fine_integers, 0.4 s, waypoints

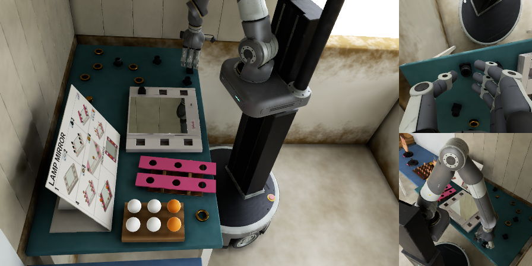R 153 -357 906, 0 0 -100, 54 84 0, 34, tips 0 -30 176, 30 28 178, 0 27 178, -30 28 178. Base. Camera 795 906 1923, -35 -59 -73, -91 41 11
15330,-35712,90553,-8911,-30117,0,3379,0,-2981,17563,3034,2754,17832,0,2728,17815,-3034,2757,17833,0,0,0

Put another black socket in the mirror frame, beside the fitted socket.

15417,-35792,87968,-8951,-30103,-12,2528,0,-2553,17550,3034,2194,17817,0,2196,17797,-3034,2197,17817,1,0,0
